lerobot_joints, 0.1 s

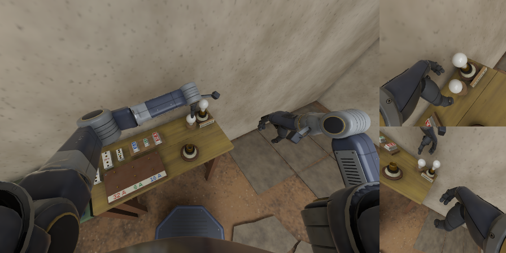R joints 93 51 -78 116 65 -78 -12, 409 -310 243, 0 0 -100, 91 42 0, 50, tips 15 14 124, 24 79 125, 6 79 126, -10 40 66, -21 39 60. L joints 7 65 -81 67 29 -72 69, 604 -10 168, 0 0 -100, -100 -7 0, 74, tips 16 -2 124, 23 -91 126, 6 -91 125, -10 -40 66, -22 -39 59. Torso joints 687. Base. Head 0 55. Camera 105 -2 737, 56 0 -83, 0 -100 0
{"right_j1.pos": 92.9, "right_j2.pos": 51.0, "right_j3.pos": -78.4, "right_j4.pos": 116.0, "right_j5.pos": 64.8, "right_j6.pos": -78.1, "right_j7.pos": -12.3, "right_grip.pos": 52, "right_thumb_x.pos": 14.7, "right_thumb_y.pos": 13.9, "right_thumb_z.pos": 124.4, "right_index_x.pos": 24.1, "right_index_y.pos": 78.7, "right_index_z.pos": 125.2, "right_middle_x.pos": 6.5, "right_middle_y.pos": 79.0, "right_middle_z.pos": 125.6, "right_ring_x.pos": -9.7, "right_ring_y.pos": 40.0, "right_ring_z.pos": 66.2, "right_little_x.pos": -21.4, "right_little_y.pos": 39.5, "right_little_z.pos": 59.7, "left_j1.pos": 7.3, "left_j2.pos": 64.8, "left_j3.pos": -81.0, "left_j4.pos": 67.4, "left_j5.pos": 29.4, "left_j6.pos": -72.3, "left_j7.pos": 68.6, "left_grip.pos": 77, "left_thumb_x.pos": 15.6, "left_thumb_y.pos": -2.0, "left_thumb_z.pos": 124.4, "left_index_x.pos": 23.3, "left_index_y.pos": -91.0, "left_index_z.pos": 125.6, "left_middle_x.pos": 6.2, "left_middle_y.pos": -91.5, "left_middle_z.pos": 125.4, "left_ring_x.pos": -9.6, "left_ring_y.pos": -40.4, "left_ring_z.pos": 66.0, "left_little_x.pos": -21.7, "left_little_y.pos": -38.7, "left_little_z.pos": 59.4, "t1.pos": 687.4, "forward.pos": 0.0, "left.pos": 0.0, "turn_left.pos": 0.0, "pan.pos": 0.0, "tilt.pos": 55.5}

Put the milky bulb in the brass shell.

{"right_j1.pos": 92.9, "right_j2.pos": 51.0, "right_j3.pos": -78.4, "right_j4.pos": 116.0, "right_j5.pos": 64.8, "right_j6.pos": -78.2, "right_j7.pos": -12.3, "right_grip.pos": 52, "right_thumb_x.pos": 14.6, "right_thumb_y.pos": 14.2, "right_thumb_z.pos": 124.3, "right_index_x.pos": 24.0, "right_index_y.pos": 78.3, "right_index_z.pos": 125.1, "right_middle_x.pos": 6.3, "right_middle_y.pos": 78.8, "right_middle_z.pos": 125.1, "right_ring_x.pos": -9.7, "right_ring_y.pos": 40.7, "right_ring_z.pos": 65.5, "right_little_x.pos": -20.9, "right_little_y.pos": 39.5, "right_little_z.pos": 59.0, "left_j1.pos": 4.5, "left_j2.pos": 64.2, "left_j3.pos": -80.2, "left_j4.pos": 63.1, "left_j5.pos": 27.7, "left_j6.pos": -73.0, "left_j7.pos": 72.5, "left_grip.pos": 77, "left_thumb_x.pos": 15.6, "left_thumb_y.pos": -1.6, "left_thumb_z.pos": 124.3, "left_index_x.pos": 23.3, "left_index_y.pos": -91.7, "left_index_z.pos": 125.5, "left_middle_x.pos": 5.5, "left_middle_y.pos": -91.1, "left_middle_z.pos": 125.2, "left_ring_x.pos": -9.6, "left_ring_y.pos": -40.5, "left_ring_z.pos": 66.0, "left_little_x.pos": -21.5, "left_little_y.pos": -38.7, "left_little_z.pos": 59.4, "t1.pos": 687.4, "forward.pos": -0.2, "left.pos": 0.1, "turn_left.pos": 0.0, "pan.pos": 0.1, "tilt.pos": 55.4}
